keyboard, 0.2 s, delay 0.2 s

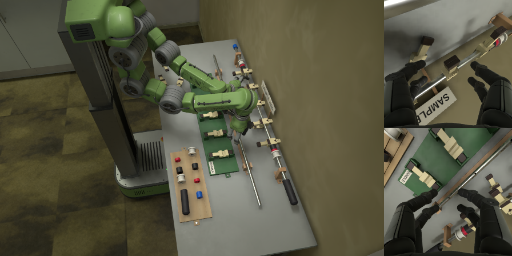R 193 1097 714, 0 100 1, 58 -1 81, 38, tips 18 -27 147, 18 27 146, -18 27 146, -18 -27 146. L 273 1152 1042, 64 55 53, -15 -59 79, 88, tips 18 52 147, 18 -52 147, -18 -52 147, -18 52 147. Base. Camera 1231, -1 82 57, 100 1 0

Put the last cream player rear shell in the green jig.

L> d1 f5 w1
